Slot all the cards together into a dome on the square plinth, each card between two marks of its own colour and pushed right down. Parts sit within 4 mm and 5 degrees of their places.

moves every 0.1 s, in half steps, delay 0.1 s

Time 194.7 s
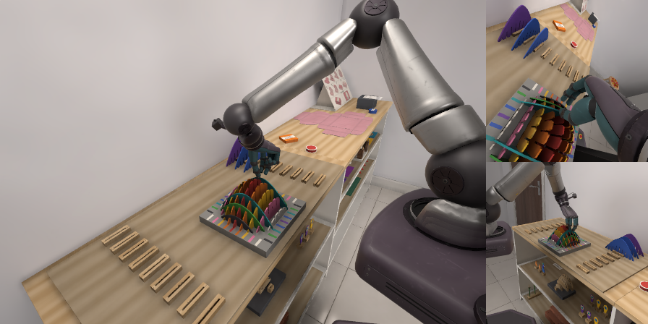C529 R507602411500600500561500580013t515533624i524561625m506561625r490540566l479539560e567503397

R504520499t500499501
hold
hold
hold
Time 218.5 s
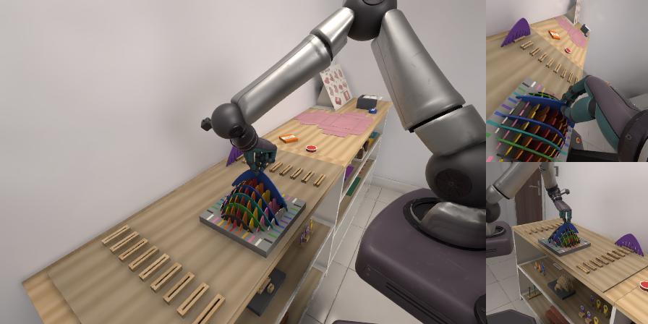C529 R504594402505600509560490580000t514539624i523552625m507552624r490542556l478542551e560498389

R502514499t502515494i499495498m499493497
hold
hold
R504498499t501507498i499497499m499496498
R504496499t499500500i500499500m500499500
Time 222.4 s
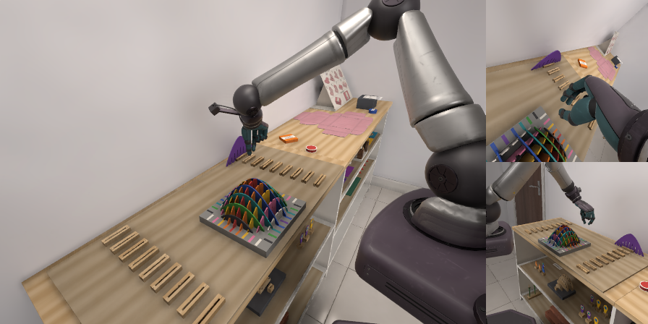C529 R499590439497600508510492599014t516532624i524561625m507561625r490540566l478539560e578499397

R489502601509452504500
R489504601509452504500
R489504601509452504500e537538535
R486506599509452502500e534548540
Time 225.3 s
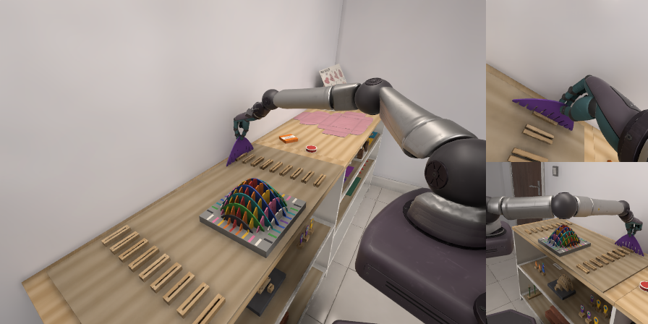C529 R490603498488599509422485560000t515540624i524553625m506554625r490540564l479539558e587547421

R506464492i498491497m499493496r500500497l501501497
R505480495496500495500r500500497
R501494498m500493497l501500498
Rr500500497l500500498
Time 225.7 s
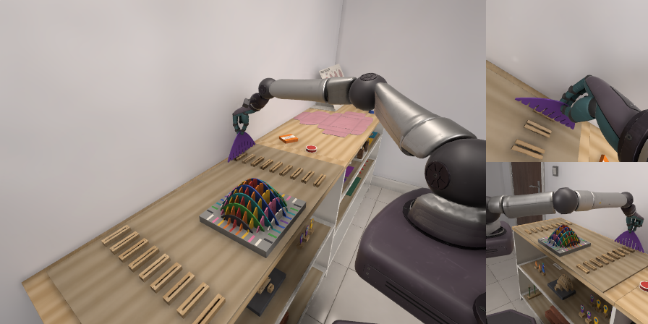C529 R491599497493600506421491560000t515540624i523553625m506553624r490540561l479540555e585544420

hold
R501498498i498492497r500501497l500500498
R503494489500494500500
R505488472500482500500l500501498e519510503
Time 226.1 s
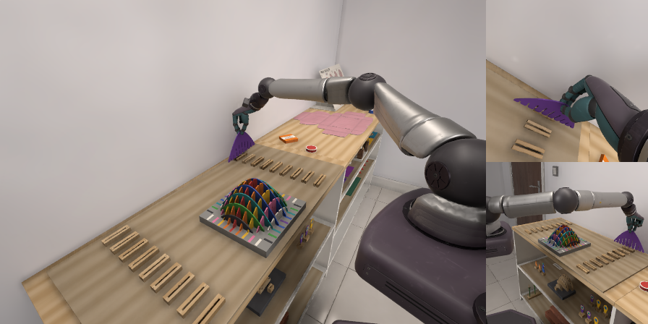C529 R491599496493600505420491560000t515540624i523553625m507553625r491541558l479540553e585544420

R508476448500470500500r499501499
R509468423498460501500
R511460407498458501500
R512458395498456501500r500501499l500501499
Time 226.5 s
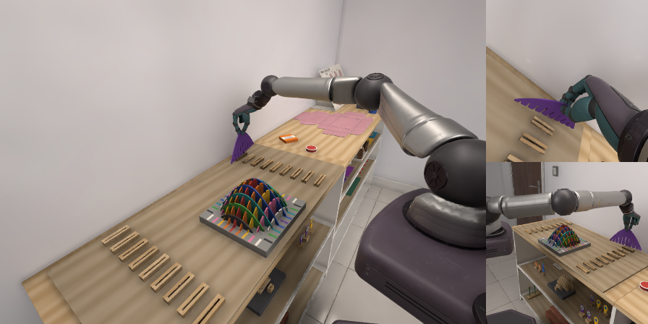C529 R492595487492600504411491545000t515540624i523553625m507553625r490541557l478541552e593544420

R513456390498454501500e555492495
R512454389498454501500e550498494
R512456387498452501500e544500494
R512456387498452501500e538500494
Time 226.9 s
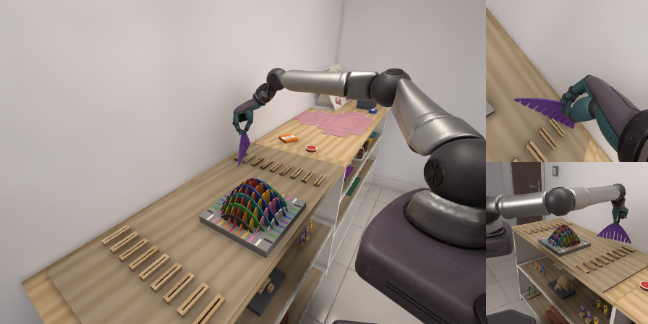C529 R494587467491600501402491517000t515540624i523553625m507553625r490542556l478542551e603542419

R512456387498450501500e528504496
R512456387496450501500
R512458387496450501500
R512460387496450501500
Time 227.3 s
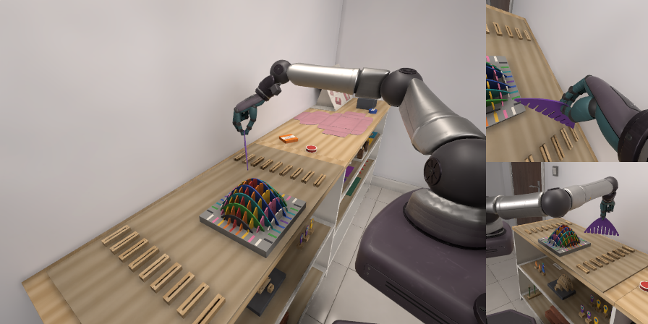C529 R496580447491600497401490488000t515540624i523553625m507553625r490542556l478542551e607542418

R511460385498452501500
R511462385498452501500e502500499
R513462384498452499500e496504501
R513464384498452499500
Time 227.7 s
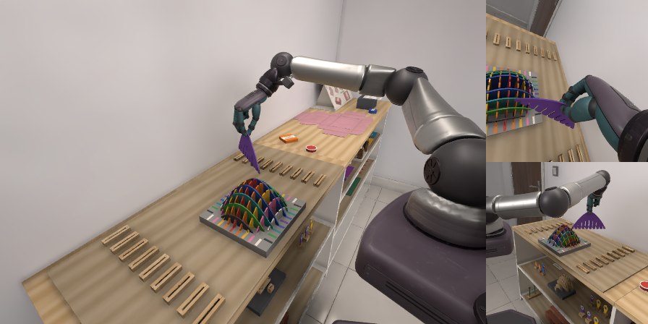C529 R498573427492599494409490460000t515540624i523553625m507553625r490542556l478542551e609541418

R512468387498454501500
R512470387496454501500
R512478395496456501500e479506506
R509488406498458501500e473510508
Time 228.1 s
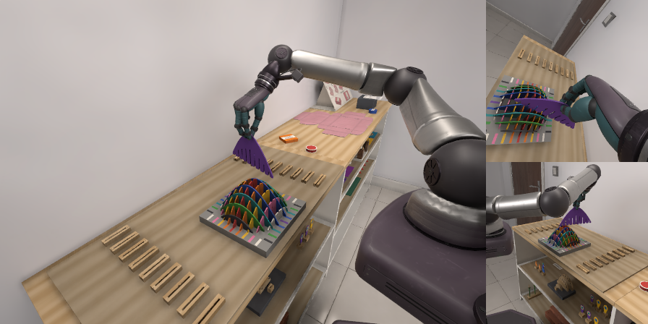C529 R500569410493599491421489439000t515540624i523553625m507553625r490542556l478542551e607541418

R507502428498462501500e473514508
R505514453498470501500e477522508
R503518474498480501500
hold
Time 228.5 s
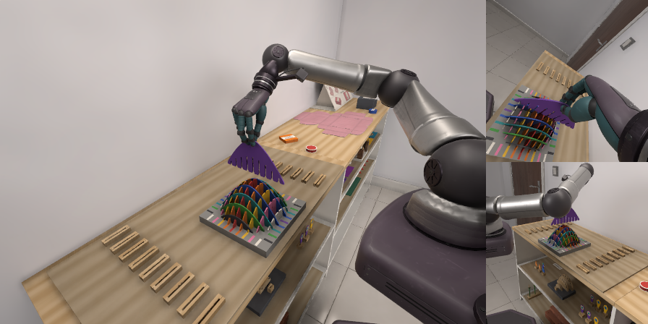C529 R501570398495599489437488423000t515540624i523553625m507553625r490542556l478542551e603544420

hold
R501500498499498498500
hold
hold
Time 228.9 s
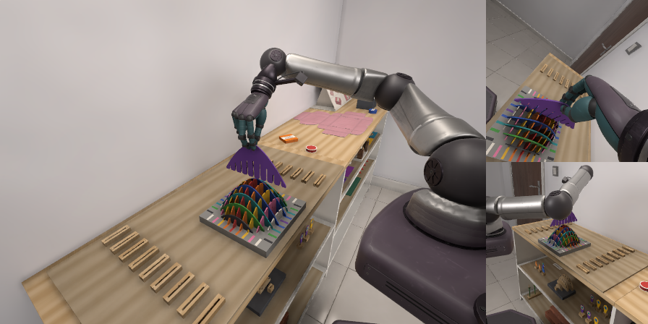C529 R501571398495599489438488422000t515540624i523553625m507553625r490542556l478542551e602545420

R501506498501500502500
R499512498
R499516498502502501500
R499518498
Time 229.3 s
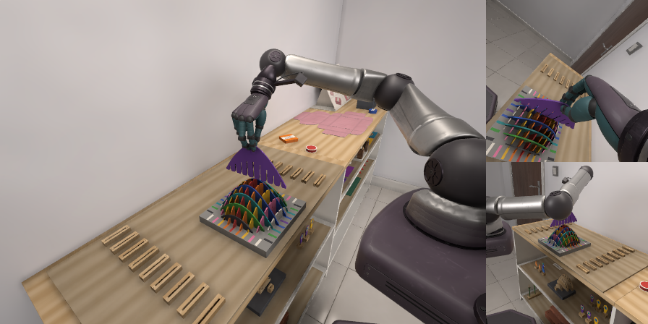C529 R501572398495599489438488422000t515540624i523553625m507553625r490542556l478542551e603546420

R501524498
R501532498
R502538499
R502540499
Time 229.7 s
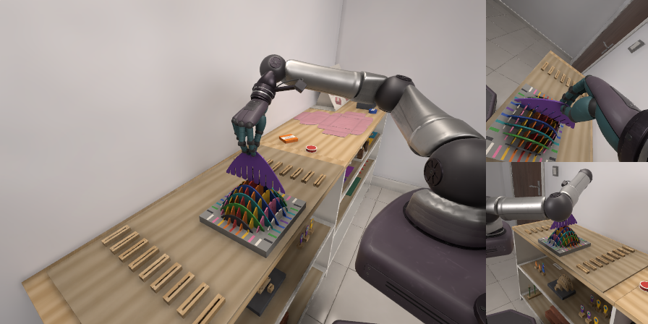C529 R501577398495599490438489422000t515540624i523553625m507553625r490542556l478542551e604547420

R502544499
R501546498e507530502
R501546498
R501546498
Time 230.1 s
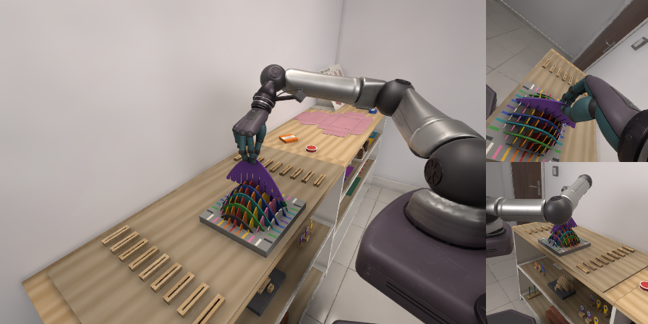C529 R501583398495599490438489422000t515540624i523553625m507553625r490542556l478542551e604551420

R501546498
R501546498
R502544499
R502544499
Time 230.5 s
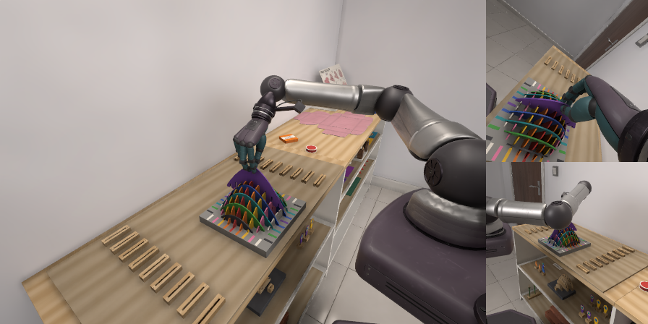C529 R501591398495599490438489422000t515540624i523553625m507553625r490542556l478542551e605554420

R502534499
R502522499
R502512499
hold
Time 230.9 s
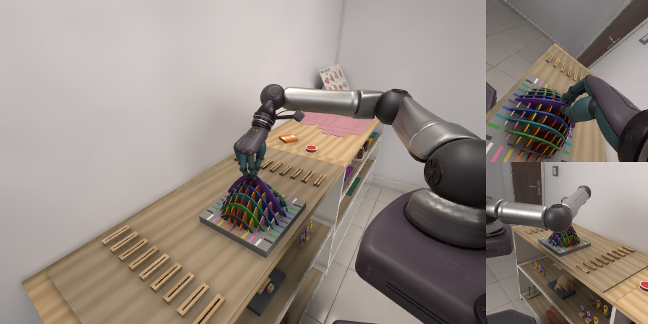C529 R501595398495599489438489422000t515540624i523553625m507553625r490542556l478542551e605556421

hold
hold
R501502498t501508498i499496499m499496499
R501498498t500501500i500499500m500499500
R502490499t500498500i500502500m500502500e498504501
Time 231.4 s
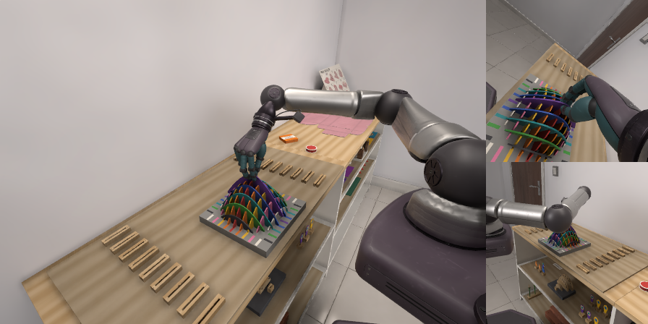C529 R501595398495599490438489422000t515539624i523553626m506554625r490542556l478542551e605556421

R501482498t500496499i500506500m500504499
R497472497502498499500t500494499i500508499m500507499r500499502l500499501
R492468494506498498500t500494500m500506500r500497503l501497503
R483474492513498494500t500497501m500504501r500499506l501498505
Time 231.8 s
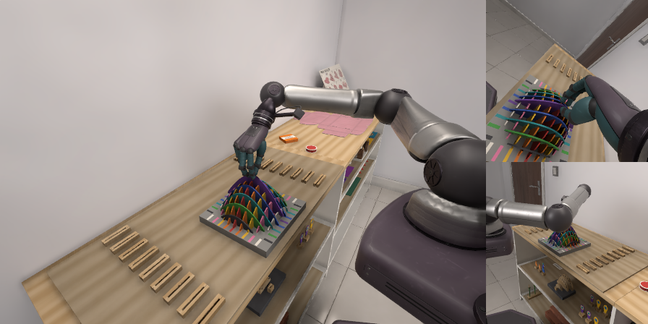C529 R500591397496600491439491422013t514533624i523561625m507561625r490540558l478540553e604554421

R478486489516498491500i500501500r500499504l500499503
R479498491514498492500r500500503l500500502
R486508494511498495500r500500502l500500502
R495516495r500500502
